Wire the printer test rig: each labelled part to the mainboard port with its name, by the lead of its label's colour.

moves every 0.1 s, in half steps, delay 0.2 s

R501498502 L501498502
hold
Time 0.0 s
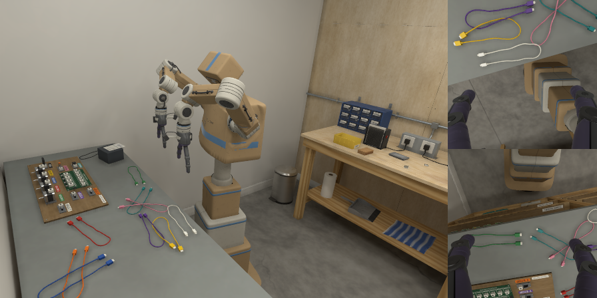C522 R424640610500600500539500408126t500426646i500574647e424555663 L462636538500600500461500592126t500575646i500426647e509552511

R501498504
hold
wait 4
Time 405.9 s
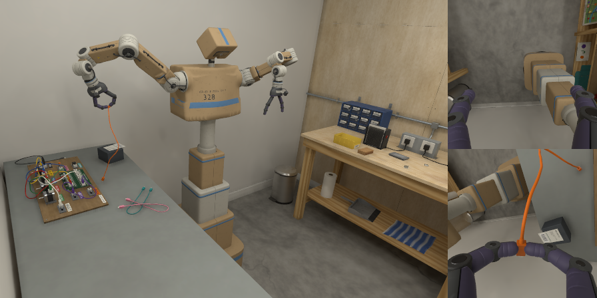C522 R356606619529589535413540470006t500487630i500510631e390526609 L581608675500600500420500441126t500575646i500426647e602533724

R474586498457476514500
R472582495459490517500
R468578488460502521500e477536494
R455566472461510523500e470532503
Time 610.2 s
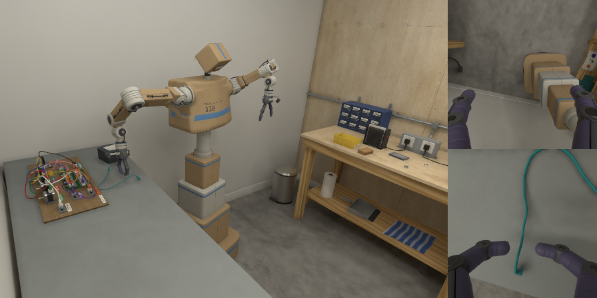C522 R374688600509598481435520574030t500477630i500524631e397578593 L577629717500600500440500420126t500575646i500426647e584554770

R500466502522488512500t500499499i500497499
R498468501522488512500t500504497i500490496
R500480502515492508500t500501499i500497499
Rt500501501i500502501
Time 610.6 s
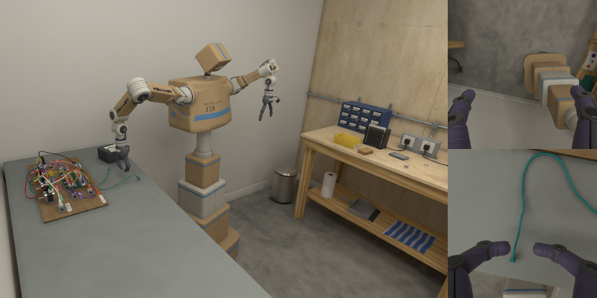C522 R374682600501600498428502569024t500478629i500518630e405568591 L576629717500600500440500420126t500575646i500426647e584554770

hold
hold
hold
R485498519502486499500
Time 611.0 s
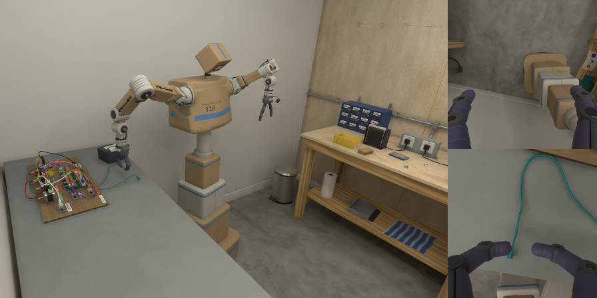C522 R374681600500600500427500568024t500479630i500520630e407567590 L576629717500600500440500420126t500575646i500426647e584554770

R469500535507472498500
R460502544509466496500
R458502543509466496500
R460502544509466498500
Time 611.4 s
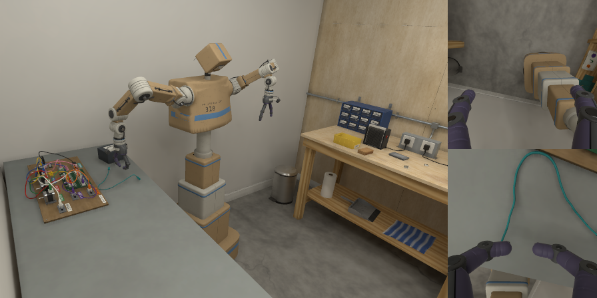C522 R369681606501600504417498556025t500479630i500520630e404571591 L577629717500600500440500420126t500575646i500426647e584554770

R461502542509466498500
R460502544511466499500
R460502544511466499500
R463502542509466498500
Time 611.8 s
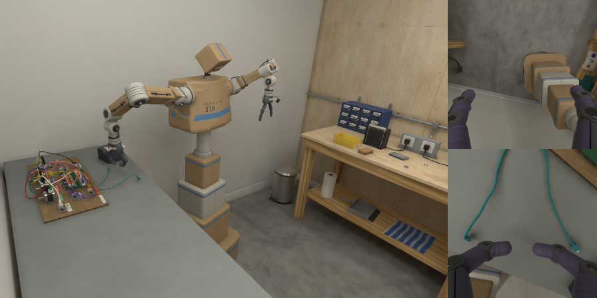C522 R361682614501599512406497533025t500479630i500520630e399577592 L576629717500600500440500420126t500575646i500426647e584554770

R461502542509466498500
R460502544509466498500
R460502544511466499500
R463502542509466496500
